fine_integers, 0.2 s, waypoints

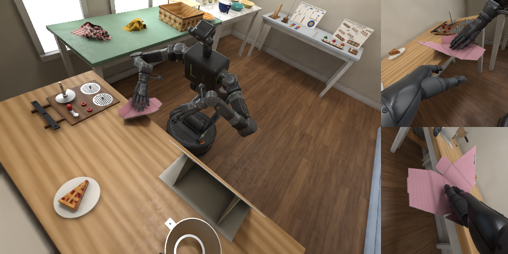R 544 -130 797, 25 -8 -96, 66 74 11, 30, tips 55 104 74, 27 144 97, 4 153 102, -18 145 98, -39 118 91. L 454 149 859, -8 -29 -96, -87 49 -8, 62, tips 71 -46 112, 25 -121 117, 6 -124 121, -13 -68 114, -32 -76 104. Base. Camera 1126 596 1676, -58 -32 -75, -64 75 18
54413,-12993,79726,10380,26787,181,2961,5527,10380,7406,2682,14371,9666,446,15310,10211,-1807,14487,9754,-3904,11836,9066,45399,14863,85887,14509,-25259,3110,6168,7141,-4562,11209,2464,-12074,11702,585,-12385,12130,-1341,-6849,11392,-3161,-7593,10422,0,0,0

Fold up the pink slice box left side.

54191,-13195,78760,10293,27029,-591,1421,5530,10374,7413,3090,13157,10767,547,14859,10712,-1731,14456,9790,-4012,12279,8521,45448,14867,85867,14513,-25256,3109,9600,1953,1008,12386,2353,-10728,12354,628,-10770,12509,-990,-3974,7084,-2130,-3897,6152,-5,-1,0
